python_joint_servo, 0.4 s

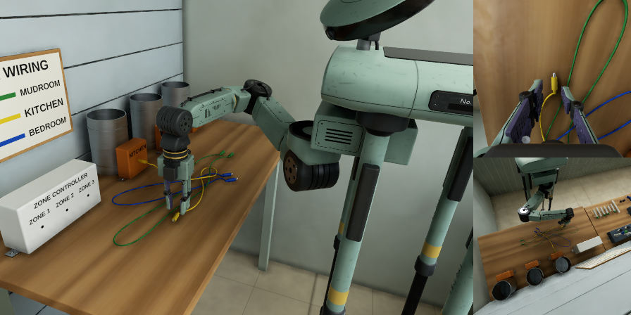R joints 54 103 -78 131 107 -90 -18, 565 84 891, 0 0 -100, 99 10 0, 32. Torso joints 619. Base. Camera 157 811 1432, 28 -86 -43, -94 -33 5
arm.servo_j([0.940, 1.798, -1.366, 2.286, 1.876, -1.576, -0.306])
arm.gripper.move(0.032)
torso.move(0.619)
base.move(0.000, 0.000, 0.000)

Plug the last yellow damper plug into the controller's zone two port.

arm.servo_j([0.942, 1.766, -1.441, 2.313, 1.800, -1.534, -0.296])
